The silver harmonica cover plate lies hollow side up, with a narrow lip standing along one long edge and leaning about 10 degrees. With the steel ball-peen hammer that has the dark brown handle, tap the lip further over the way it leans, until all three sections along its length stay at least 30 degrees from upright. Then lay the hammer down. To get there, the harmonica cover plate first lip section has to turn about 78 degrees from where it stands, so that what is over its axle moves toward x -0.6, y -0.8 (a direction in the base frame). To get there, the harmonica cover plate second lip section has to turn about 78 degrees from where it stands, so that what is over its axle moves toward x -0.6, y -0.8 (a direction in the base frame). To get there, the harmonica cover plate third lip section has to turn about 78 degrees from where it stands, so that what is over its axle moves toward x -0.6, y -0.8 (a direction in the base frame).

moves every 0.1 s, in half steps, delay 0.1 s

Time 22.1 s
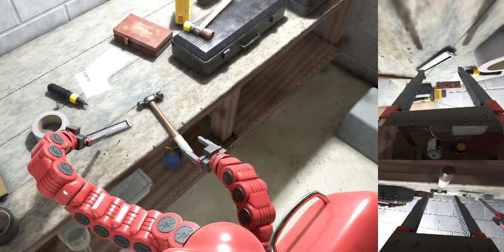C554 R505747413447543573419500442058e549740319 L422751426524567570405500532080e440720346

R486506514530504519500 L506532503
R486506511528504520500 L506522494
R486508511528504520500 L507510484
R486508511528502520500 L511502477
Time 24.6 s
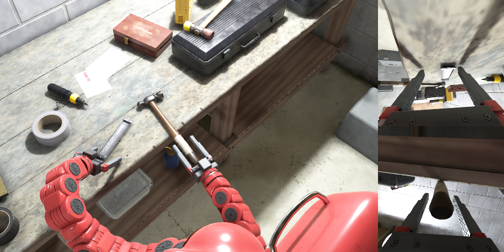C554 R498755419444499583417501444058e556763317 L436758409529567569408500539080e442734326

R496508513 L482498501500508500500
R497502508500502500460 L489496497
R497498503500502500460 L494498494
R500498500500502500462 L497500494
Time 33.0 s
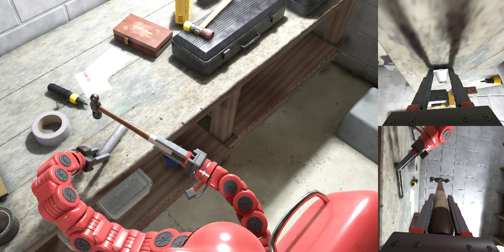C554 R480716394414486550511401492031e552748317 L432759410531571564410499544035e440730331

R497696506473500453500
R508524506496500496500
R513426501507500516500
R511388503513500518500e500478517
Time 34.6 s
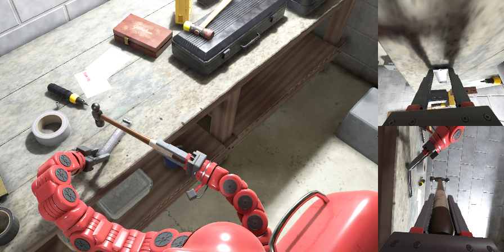C554 R480722395413492549506400494031e553749318 L432759410531571564410499544035e440730332

R493666496478500463500
R504518501500500500500e508516506
R513424504510500516500
R510386504513500518500
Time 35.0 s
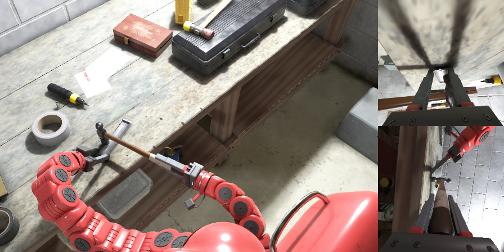C554 R480741395413507550494400503031e554754316 L432759410531571564410499544035e440730332

R507366499520500531500
R506386492520500534500
R494538489496500493500
R487690490473500456500
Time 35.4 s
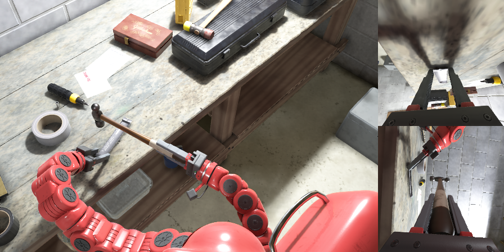C554 R481722395413492549506400494031e553749318 L432759410531571564410499544035e440730332

R493668496476500462500
R504516501499500499500
R514424506510500516500
R511394506513500518500
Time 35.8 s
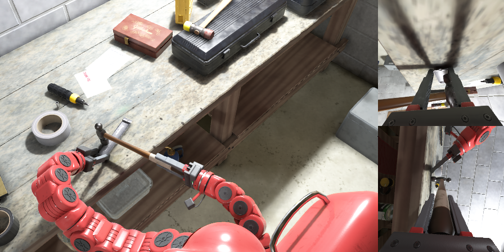C554 R480739395413505550495400502031e554753317 L432759410531571564410499544035e440730332

R514386511515500524500
R518390518515500527500
R524400527517500528500
R524424530513500524500
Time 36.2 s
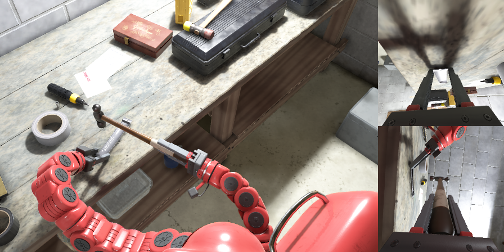C554 R481723398413493549505400495031e554748320 L432759410531571564410499544035e440730332

R521450524
R510496513501502501500
R493634499482500467500
R484748493468500442500e504550487
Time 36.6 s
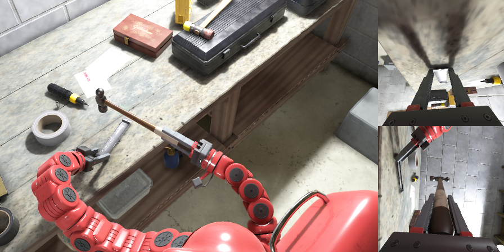C554 R484717402414489550509401493031e557746325 L432759410531571564410499544035e440730332

R492682494478500460500e506544494 Le500502503
R504518501501500501500
R513426504510500518500
R510388504513498521500
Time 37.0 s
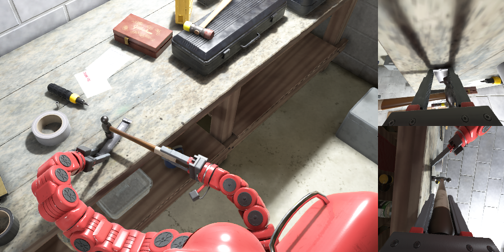C554 R483741402414507550494400502031e558753323 L432759410531571564410499544035e440730332

R507366499520500534500
R504386490520500534500
R496534490496500493500
R486690489473500456500
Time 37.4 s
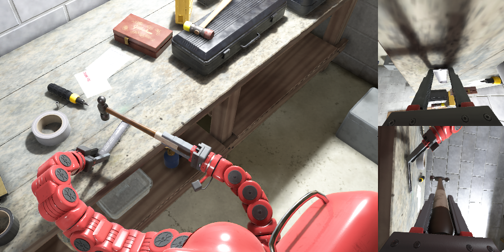C554 R484722402414491550507400494031e558748325 L432759410531571564410499544035e440730332

R492666494476500462500
R506516503499500499500
R514422506510500518500
R514392506514500520500
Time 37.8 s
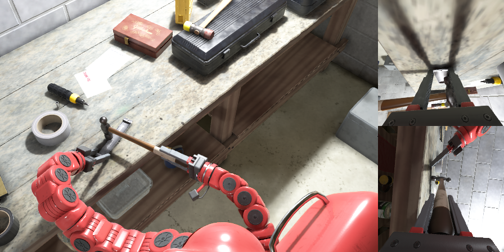C554 R483741402413506549494400502031e558752323 L432759410531571564410499544035e440730332

R510370499518500530500
R507382493517500528500
R494532491496500493500
R487690490475500455500e496538490
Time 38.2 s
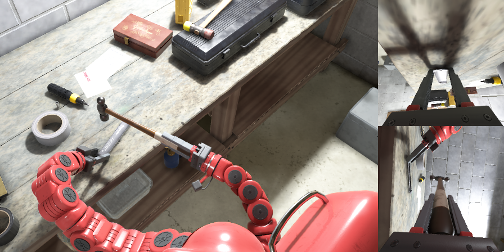C554 R484722402413491549507400494031e558748325 L432759410531571564410499544035e440730332

R490666493478500463500
R506516503500502500500
R513424504510500518500
R513388504514500520500
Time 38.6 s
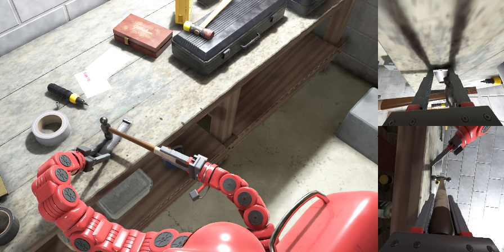C554 R483741402413507550494400503031e558753323 L432759410531571564410499544035e440730332

R508366497521500533500
R504362490522500540500
R506388492517500531500
R504436493
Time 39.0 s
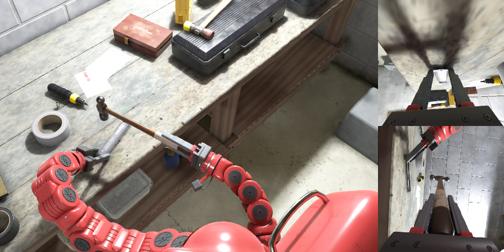C554 R484720402414488549509401492031e558748325 L432759410531571564410499544035e440730332

hold
hold
hold
R485494465503504506500
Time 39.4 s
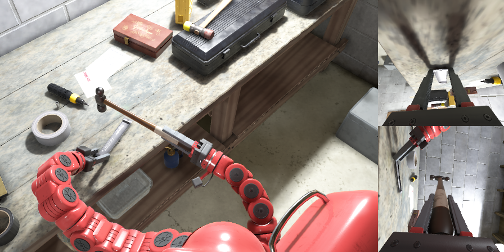C554 R484716402414485549512401491031e557747325 L432759410531571564410499544035e440730332

R472518443499506499500
R468640450480506469500
R480744480466504443500
R492682494476500459500
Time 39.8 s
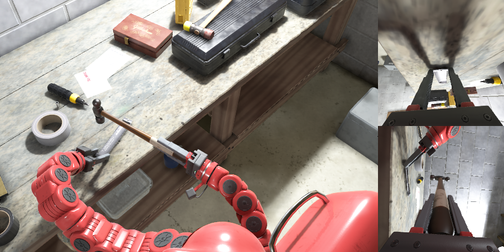C554 R480735396415505553495400501031e552750316 L432759410531571564410500544035e440730332

R501518493500500500500
R503426486510500518500
R501390487514500520500
R503368492522500534500
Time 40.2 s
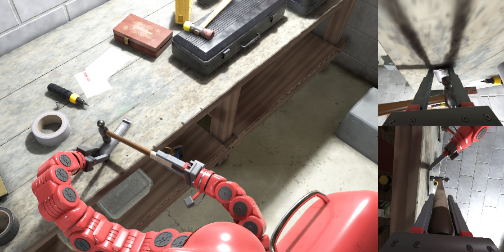C554 R480737395415506553494400503031e552752314 L432759410531571564410499544035e440730332

R506382494520500534500e499492507
R504532507497500494500e510512513
R500688511475500455500e515532513
R499664504479500462500e511530506
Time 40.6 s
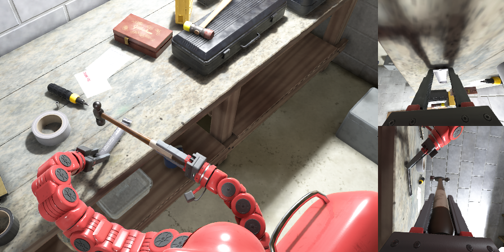C554 R480728395415497553502400497031e551749315 L432759410531571564410499544035e440730332

R501516493499500499500e501510496
R501424484508500517500e492490494
R504390493511500520500e491472506
R517386520518500530500e513482530
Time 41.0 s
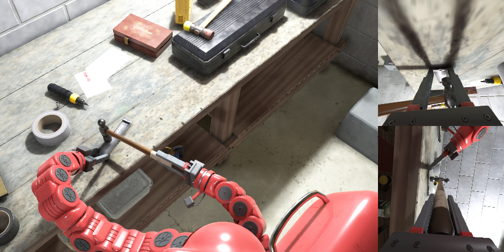C554 R480737395415506553494400502031e552752315 L432759410531571564410499544035e440730332

R534388548520500534500
R548400574517500528500
R551416582514502523500
R539454562 L501498499
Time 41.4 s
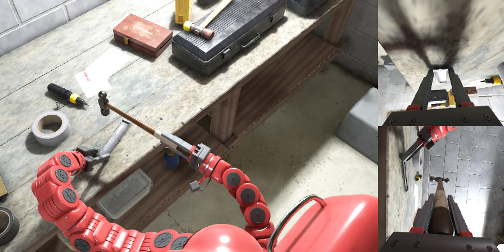C554 R484719404415487552510401492031e555748322 L432759410531571564410499544035e440731332

R528498540501502501500
R508634520482500470500
R501744516466500443500
R500680506476502459500
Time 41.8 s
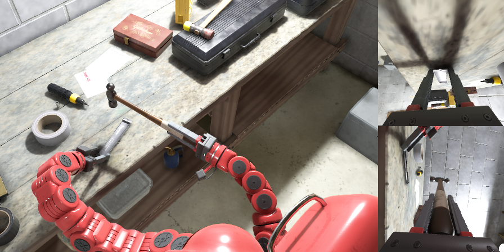C554 R488727411415497552502400497031e562745331 L432759410531571564410499544035e440731332

R501520493500500500500
R503426486508500517500
R501388490513498521500
R503366492521500533500
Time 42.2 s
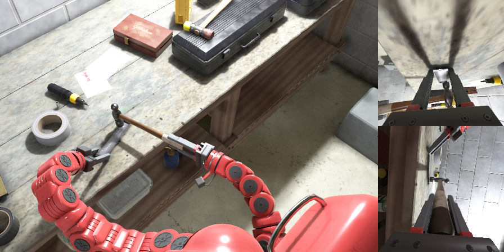C554 R488736411415506552494400502031e563749330 L432759410531571564410499544035e440731332

R506386494520500534500
R503536506496502493500e503510508
R500690511475500455500e508528511
R499664504478500460500
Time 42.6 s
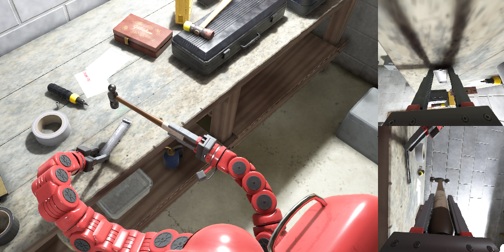C554 R488728411415497553502400497031e562746331 L432759410531571564410499544035e440731332

R503514494500502497500
R504426484508502517500
R500390489513500521500
R503366492520500534500
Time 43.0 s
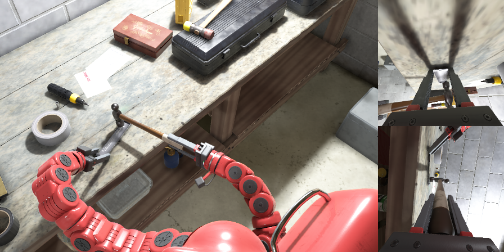C554 R488737411415506553494400502031e563749330 L432759410531571564410499544035e440730332

R506386494520498534500
R504534504496500493500
R500688511475500455500
R499664504479502462500
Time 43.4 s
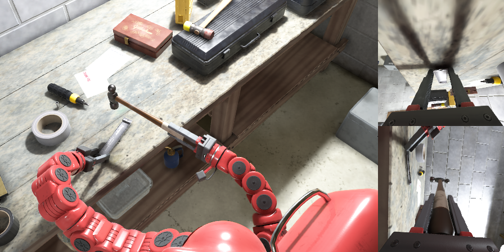C554 R488728411415497552502400497031e562746331 L432759410531571564410499544035e440730331

R501516493500502500500
R503426486508500517500
R500390489513498521500
R504366493521500533500
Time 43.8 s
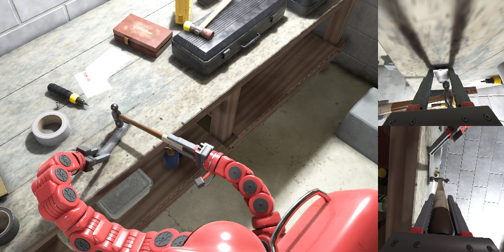C554 R488737411415506553494400502031e562749330 L432759410531571564410499544035e440730331

R507384493520500534500
R504534504496500493500
R500688511473500456500
R500664506476500462500
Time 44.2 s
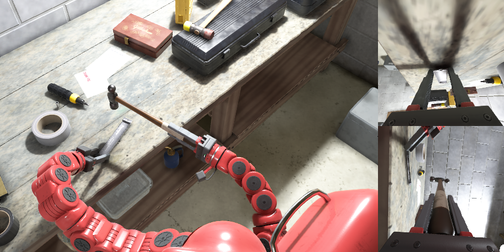C554 R488728411415497553502400497031e562746331 L432759410531571564410499544035e440730331

R501516493500502500500e496514496 Le500502503
R501426484508500517500e490498493
R499390487513500521500e489482503
R504366493521500533500e497482506
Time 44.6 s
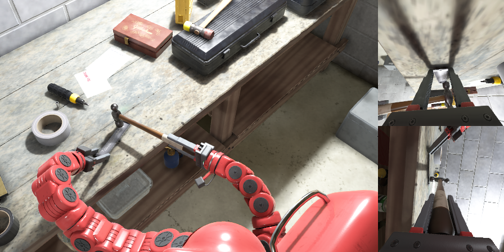C554 R488737411415506553494400502031e563749330 L432759410531571564410499544035e440730331

R506362492522500540500e497486508
R509390494518500530500
R506434494
hold
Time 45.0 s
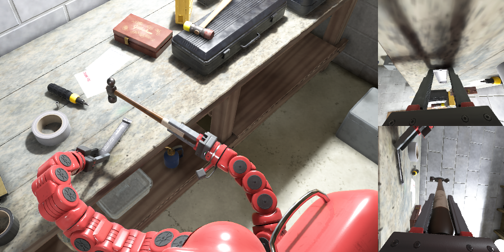C554 R489717411416485552512401491031e562745331 L432759410531571564410499544035e440730331

hold
hold
hold
R489638494482496467500
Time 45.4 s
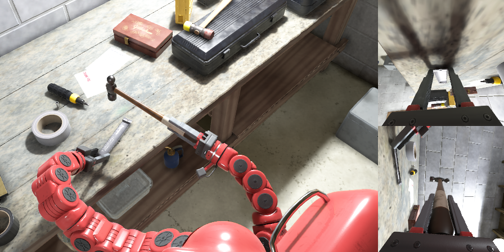C554 R489716411416485552512401491031e562745331 L432759410531571564410499544035e440730331

R483750494465494439500
R489696497472496455500
R506522503497498494500
R511424500508500517500
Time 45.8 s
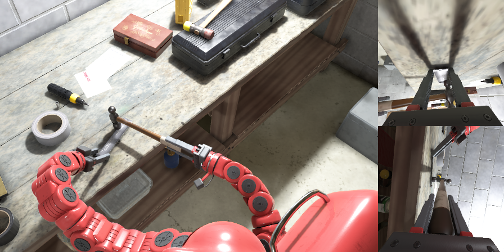C554 R487743411414508551493400502031e563749331 L432759410531571564410499544035e440730331

R510388501513498518500
R507368496520500534500
R506386492520500534500
R497536494497500494500
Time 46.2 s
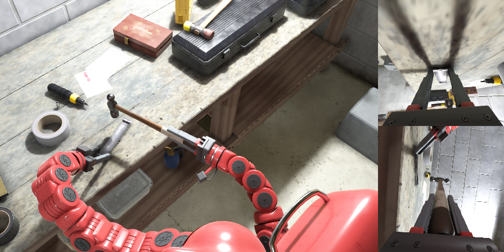C554 R488723411414493550505400495031e563745332 L432759410531571564410499544035e440730331

R492688497475500455500e500532500
R496666499476500462500
R504516499499500499500
R510426499508502517500
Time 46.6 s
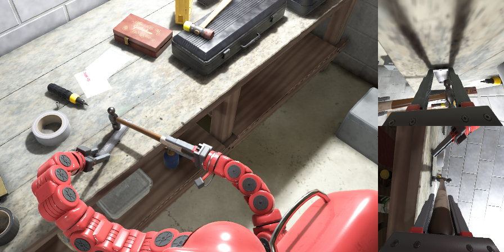C554 R487743411414508550492400502031e563748332 L432759410531571564410500544035e440730331

R508388500511500520500
R506366494521500533500
R504384490520500534500
R497534494497500494500
